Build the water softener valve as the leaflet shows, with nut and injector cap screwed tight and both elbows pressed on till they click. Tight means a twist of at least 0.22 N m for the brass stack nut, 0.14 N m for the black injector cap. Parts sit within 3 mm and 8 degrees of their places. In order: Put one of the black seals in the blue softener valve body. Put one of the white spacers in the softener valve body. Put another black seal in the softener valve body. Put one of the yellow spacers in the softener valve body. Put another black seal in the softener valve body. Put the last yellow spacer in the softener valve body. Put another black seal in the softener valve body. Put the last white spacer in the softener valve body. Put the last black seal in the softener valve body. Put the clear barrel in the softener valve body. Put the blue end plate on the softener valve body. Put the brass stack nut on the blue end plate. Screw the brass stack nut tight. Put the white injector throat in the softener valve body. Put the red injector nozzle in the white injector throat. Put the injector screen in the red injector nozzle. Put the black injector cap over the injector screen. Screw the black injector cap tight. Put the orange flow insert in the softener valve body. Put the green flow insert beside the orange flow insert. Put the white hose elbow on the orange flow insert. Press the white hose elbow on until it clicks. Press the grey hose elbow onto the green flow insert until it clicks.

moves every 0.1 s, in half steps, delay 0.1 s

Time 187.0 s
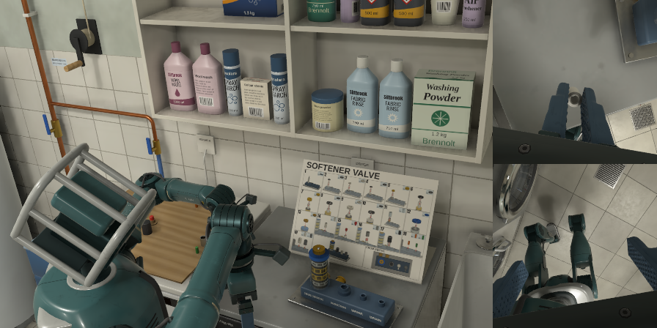C526 R482684462500600500520500402110e460643393 L485732582527595516553500415015e417697623

L593488438501472497500
Re500498500 L593492438499472498500e611484436
L595494443499470498500e598474430
L598498447500470500500e590478424
L600504452500470500500e582484418
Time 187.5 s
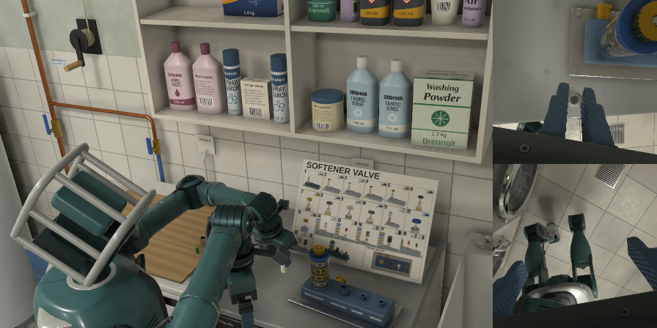C526 R482684462500600500520500402110e460643393 L509729566521595523574499433015e448693607

L602508460499472498500e572494415
L605516474501472497500
L602526490501476497500
L589534511499482498500
L570542531499488498500
